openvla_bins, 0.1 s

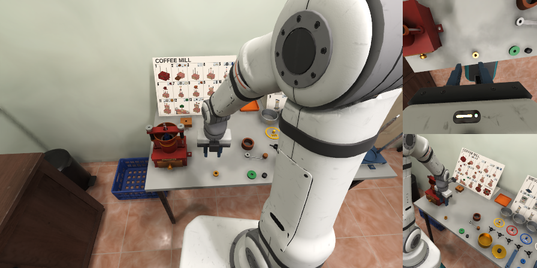R 42 74 692, 0 63 78, 100 1 -1, 38. Base. Camera 731, 0 -63 -78

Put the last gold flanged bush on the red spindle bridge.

132 140 138 129 126 126 87 128 128 128
